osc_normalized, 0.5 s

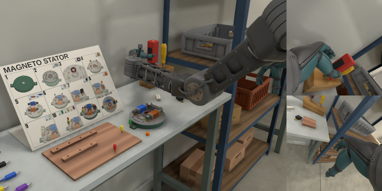R 384 -30 109, 0 0 -100, 100 0 0, 86, tips 15 -4 125, 24 97 125, 6 98 125, -10 40 66. L 758 369 169, 51 -86 -11, -86 -51 -1, 61, tips 15 -9 124, 21 -85 125, 4 -85 125, -12 -85 122. Base. Camera -473 733 529, 88 -25 -41, -27 -96 1

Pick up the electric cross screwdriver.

[0.000, 0.000, 0.000, 0.000, 0.000, 0.000, -0.80, 0.000, 0.000, 0.000, 0.000, 0.000, 0.000, 0.000, 0.000, 0.000, 0.000, 0.000, 0.000, 0.092, -0.167, 0.006, -0.004, -0.014, 0.000, -0.28, 0.000, 0.000, 0.000, 0.000, 0.000, 0.000, 0.000, 0.000, 0.000, 0.000, 0.000, 0.000, 0.000, 0.000, 0.000]
